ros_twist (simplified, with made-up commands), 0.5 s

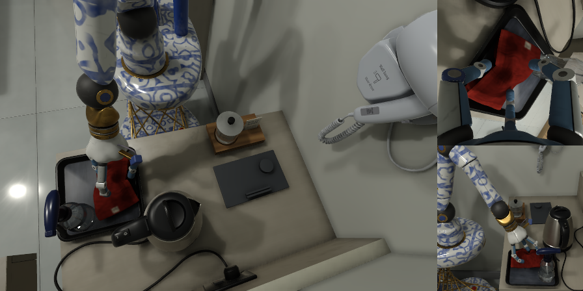R 471 -140 50, 48 -17 -86, 13 -96 26, 73, tips 0 -44 147, 39 22 147, -39 22 147. Base. Camera 659 7 673, -33 23 -92, 26 96 14

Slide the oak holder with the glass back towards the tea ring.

twist: {linear: {x: 0.003, y: 0.002, z: 0.100}, angular: {x: 0.00, y: 0.00, z: 0.02}}
gripper: {position: 0.115}
thumb: {thumb_x: 0.000, thumb_y: -0.042, thumb_z: 0.000}
index: {index_x: 0.037, index_y: 0.022, index_z: 0.001}
middle: {middle_x: -0.038, middle_y: 0.021, middle_z: 0.000}
cmd_vel: {linear: {x: 0.000, y: 0.000}, angular: {z: 0.000}}
